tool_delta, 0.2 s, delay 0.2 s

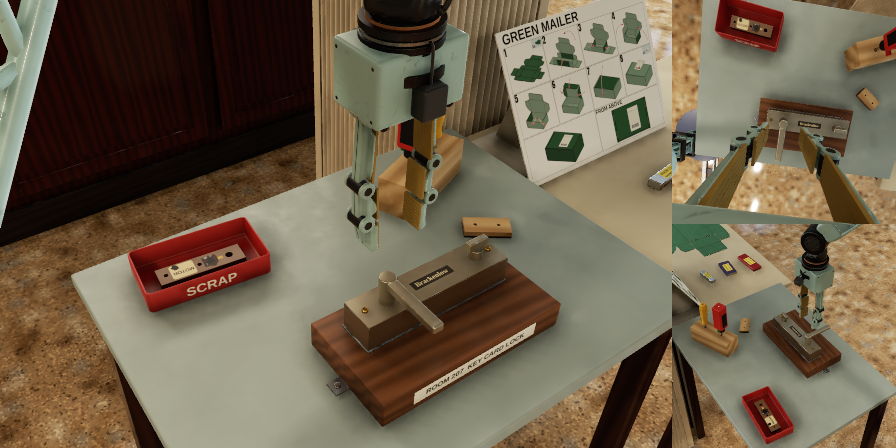R 68 545 686, 1 100 1, 83 -1 56, 60. Base. Camera 778, 0 63 78, 100 0 0

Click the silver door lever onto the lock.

R500500479501500500500
